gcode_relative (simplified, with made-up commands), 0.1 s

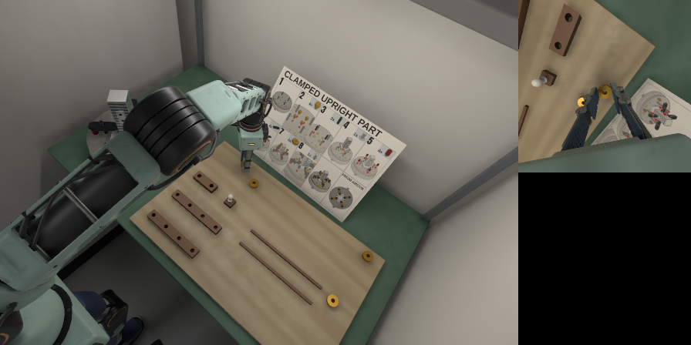R 647 17 58, 0 0 -100, 68 73 0, 29. Base. Camera 203 -291 821, 48 27 -83, 64 -76 12

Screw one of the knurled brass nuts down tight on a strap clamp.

G91 G1 X-6.6 Y15.6 Z14.3 A0.1 B-0.1 C3.1 S0.0
